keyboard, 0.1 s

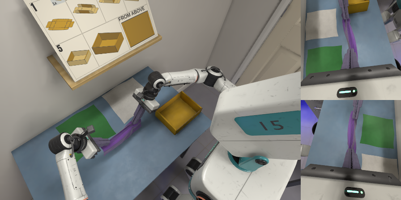R -59 830 410, -39 86 -34, -65 0 76, 2. L -189 829 297, 39 86 33, 65 -1 -76, 2. Base. Camera 969, 2 84 54, 100 -2 0

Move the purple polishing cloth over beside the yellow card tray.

R> d3 w8 x2 L> d2 w8 z2
